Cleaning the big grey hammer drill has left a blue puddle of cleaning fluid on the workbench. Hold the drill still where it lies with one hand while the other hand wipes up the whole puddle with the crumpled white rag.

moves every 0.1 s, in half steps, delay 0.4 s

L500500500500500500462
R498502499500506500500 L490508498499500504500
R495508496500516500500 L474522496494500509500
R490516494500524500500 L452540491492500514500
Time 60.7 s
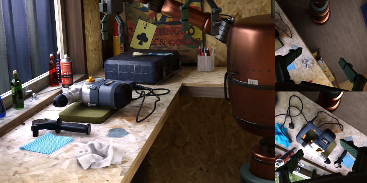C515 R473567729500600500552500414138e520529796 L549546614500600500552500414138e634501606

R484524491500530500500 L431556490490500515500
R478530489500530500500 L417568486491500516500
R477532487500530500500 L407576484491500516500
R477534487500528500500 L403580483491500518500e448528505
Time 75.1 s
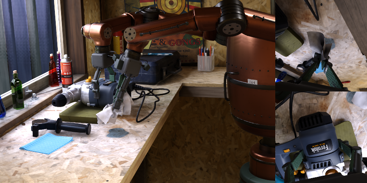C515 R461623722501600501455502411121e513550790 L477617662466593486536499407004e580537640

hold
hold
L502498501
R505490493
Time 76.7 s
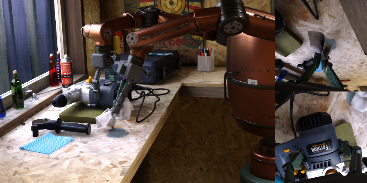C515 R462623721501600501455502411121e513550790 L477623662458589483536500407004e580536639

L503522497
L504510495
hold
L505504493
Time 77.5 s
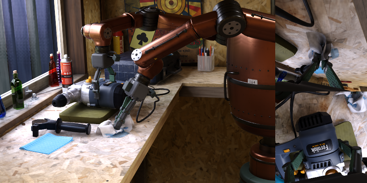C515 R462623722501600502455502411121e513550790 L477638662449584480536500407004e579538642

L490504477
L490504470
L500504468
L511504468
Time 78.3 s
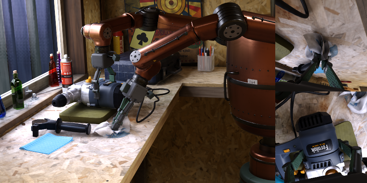C515 R461623722501600502455502411121e513550790 L475638657449584481536500407004e579541640

L519504512
L510504517
L500504517
L490504513
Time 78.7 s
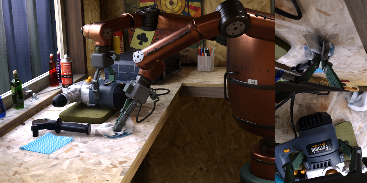C515 R461623722501600502455502411121e513550790 L478638655448583480536500407004e581538637

R511490483 L486504503
L491504490
L499502480
L504502474
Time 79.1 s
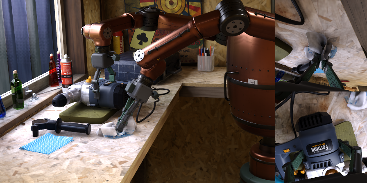C515 R462623722501600502455502411121e513550791 L479638657449584480536499407004e581537638

L505502472
R511488483 L505502472
L506502470
L506502470
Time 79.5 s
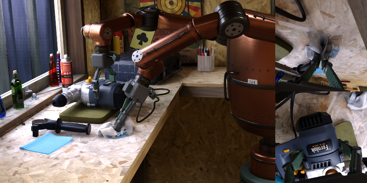C515 R461623722501600501455501411121e513550790 L477638656449584480536500407004e580539638

L506492474
L506474485e509482493
L504446491e512468496
L502420494e517458494
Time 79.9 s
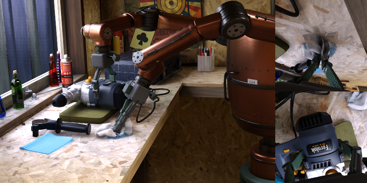C515 R461623722501600502455502411121e513550790 L477638652449584480536500407004e581539636

L505412476e523460479
L506422447e530468462
L508468426
L507526429
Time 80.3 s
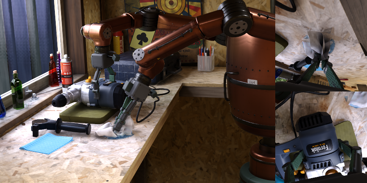C515 R461623722501600502455502411121e513550790 L478633650449584480536500407004e582537634

R504490491 L505572455
L502584479
L502568494
R506490491 L503550499
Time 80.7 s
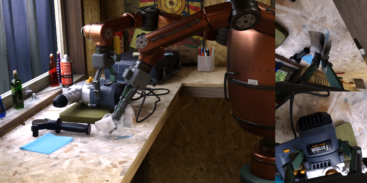C515 R462623721501600502455502411121e512550790 L478622641449584480536500407004e587531629

L503532497
hold
hold
hold
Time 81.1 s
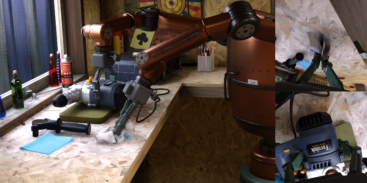C515 R462623721501600501455502411121e513550790 L478635638449584480536500407004e585538626

hold
hold
hold
L503502497
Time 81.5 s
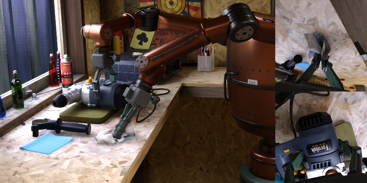C515 R462623721501600502455502411121e513550790 L478638637449584480536500407004e585540626

L495504491
L491502486
L490502477
L493502469
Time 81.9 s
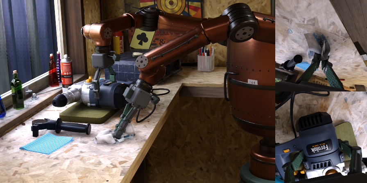C515 R462623721501600502455502411121e513550790 L478638637449584480536500407004e585540626

L504502469
L514502471
L523502479
L529502486
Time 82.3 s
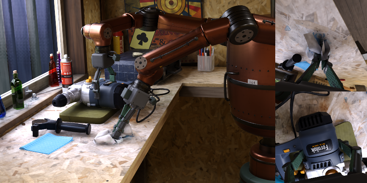C515 R462623721501600501455502411121e513550790 L476638635449584480536500407004e584542626

L529502499
L524502510
L515502517e498488510
L505504519e493492519
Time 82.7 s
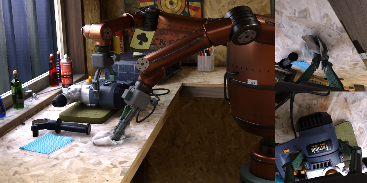C515 R462623722501600502455502411121e513550790 L478638631449584480536500407004e586542623

L493502517e489504517
L487502512
L488502502
L496502490
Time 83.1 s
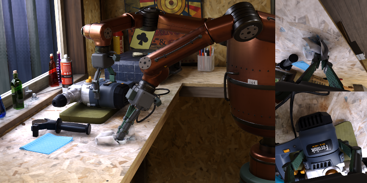C515 R462623722501600502455502411121e513550790 L481638633449584480536500407004e587539622

L500502483
L504502478
L504502478
L504502478
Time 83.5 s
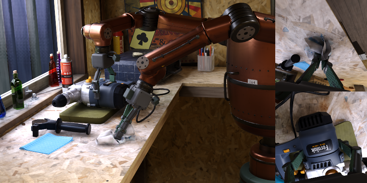C515 R462623722501600502455502411121e513550790 L479638634449584480536499407004e585540625

L504502478
L504500478
L503488482500498500500
L502470484500496500500
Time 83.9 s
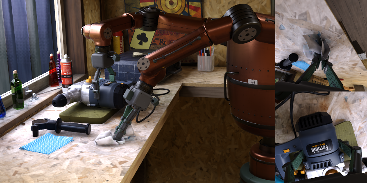C515 R462623722501600502455502411121e513550790 L479638632449584480536500407004e586541623

L500444485499492502500
L499424482499490502500
L493410469499488502500
L487408452499486502500
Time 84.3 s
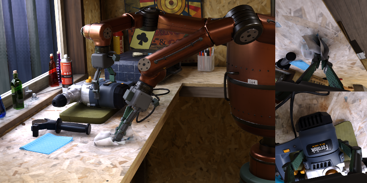C515 R462623722501600502455502411121e513550790 L479637629449584480536500407004e587541621

L479422429499486504500
L475446417499488504500
L477472418499488504500
L478486431499488504500
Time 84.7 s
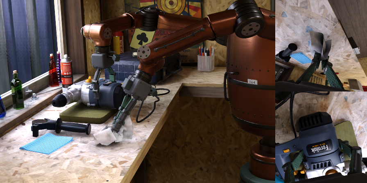C515 R462623722501600501455502411121e513550790 L477625625450583477542500409004e589536621

R506490490 L487494458
hold
hold
hold
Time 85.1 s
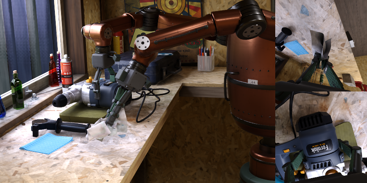C515 R462623721501600502455502411121e513550790 L473616612451583473549500413004e589537620

hold
hold
L503498499
hold
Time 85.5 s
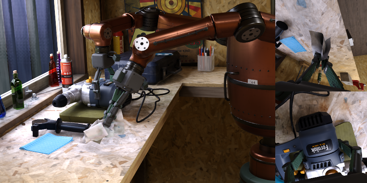C515 R462623721502600502455502411121e513550790 L472616608451582471551500414004e588540620

hold
hold
hold
R508488490
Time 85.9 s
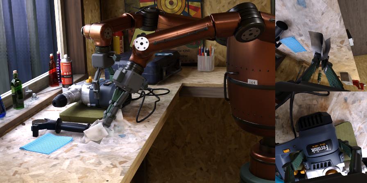C515 R462623721501600502455502411121e513550790 L471615608451582470551500414004e588539620

hold
hold
R509488488
hold
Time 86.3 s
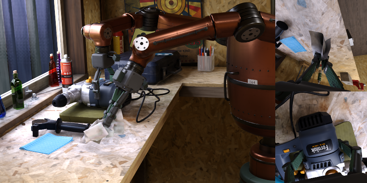C515 R462623721501600502455502411121e513550790 L471615608451582470551500414004e588539620

hold
hold
hold
hold
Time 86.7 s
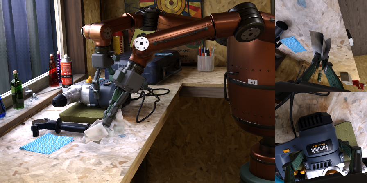C515 R462623721501600502455502411121e513550790 L471616608451582470551500414004e588539620

hold
hold
hold
hold
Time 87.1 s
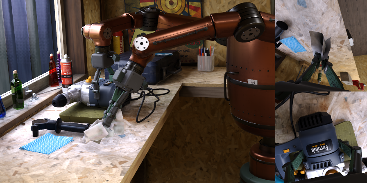C515 R462623722501600502455502411121e513550790 L471616608451582470551500414004e588539620

hold
hold
hold
hold
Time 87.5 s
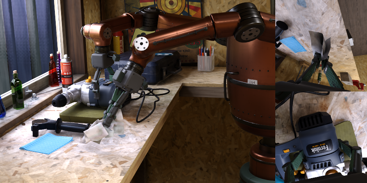C515 R462623722501600502455502411121e513550790 L471616608451582470551500414004e588539620

hold
hold
hold
hold
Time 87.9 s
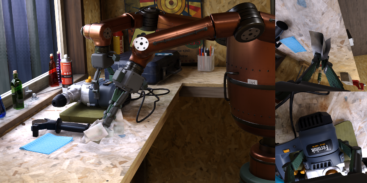C515 R461623722501600502455502411121e513550790 L471616608451582470551500414004e588540620

hold
hold
L505498498
hold
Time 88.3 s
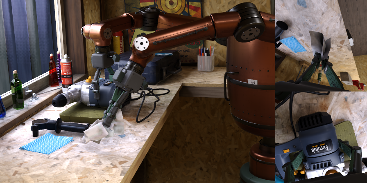C515 R462623722501600502455502411121e513550790 L471616608451582470551500414004e588539620

L507498509
L509498532500504500500
L513500559501506498500e501472518
L516500584501508498500
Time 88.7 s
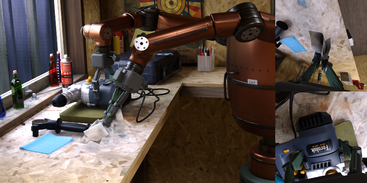C515 R462623722501600502455502411121e513550790 L471616608451582470551500414004e588539620

L519500602503508499500
L523500615503510499500
L525502620503510499500
L526500623501510496500
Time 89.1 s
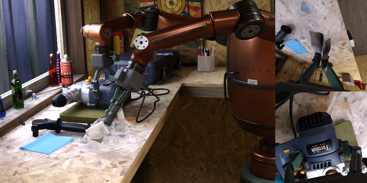C515 R461623722501600502455502411121e513550790 L473616615450582472549499413004e589537621

L525500622501510496500
L524502624501510496500e487472559
L525508620501510498500e486476561
L525518620503510499500
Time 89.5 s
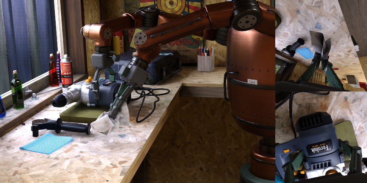C515 R461623722501600502455502411121e513550790 L476616634449582475544500410004e588531627

L523542604503508499500
L517568580503506499500
L512584550
L508584523
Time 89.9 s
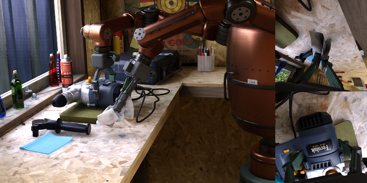C515 R461623722501600502455502411121e513550790 L479617656449583478539499408004e586526637

L506570507
L504550500
L503530497
L504512495
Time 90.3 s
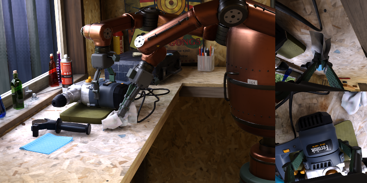C515 R461623722501600501455502411121e513550790 L482629670450584480536500407004e582529645

L505502493
L506502491
hold
L506502491
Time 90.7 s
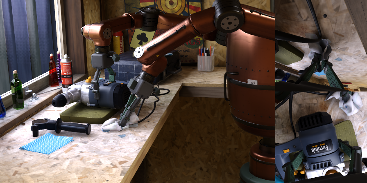C515 R461623722501600502455502411121e513550790 L481638670449584481536500407004e579535647

L505502487
L506502481
L505502476
L507502473
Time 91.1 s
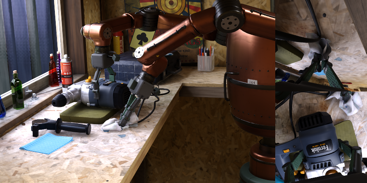C515 R461623722501600502455502411121e513550790 L482638670449584481536500407004e579535646

L505492476
L505476483
L505450487e515466495
L504424491e522452494
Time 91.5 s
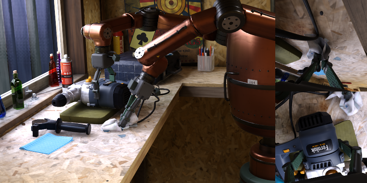C515 R461623722501600501455502411121e513550790 L482638668449584481536500407004e579535645

L506416470e527454476
L511430435
L511470408
R511488483 L512518406
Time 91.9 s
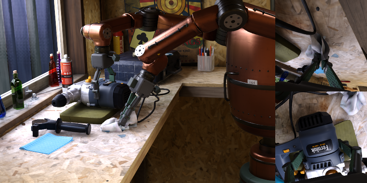C515 R461623722501600502455502411121e513550790 L482634665449584481536500407004e581533643

L511558429
L507572462
L504566484
L503552497
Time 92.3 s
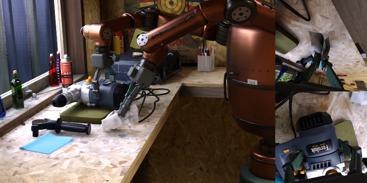C515 R461623722501600502455502411121e513550790 L483623655449584481536500407004e586526636

L505532498
hold
hold
hold
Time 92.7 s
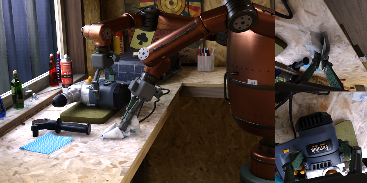C515 R462623722501600502455502411121e513550790 L483635648450584481536500407004e585532631

hold
hold
hold
L503502497
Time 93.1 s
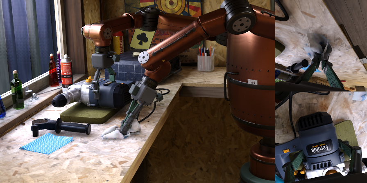C515 R462623722501600502455502411121e513550790 L483638648449584481536500407004e584534632

L502502494
L496502490
L489502485
L488502476
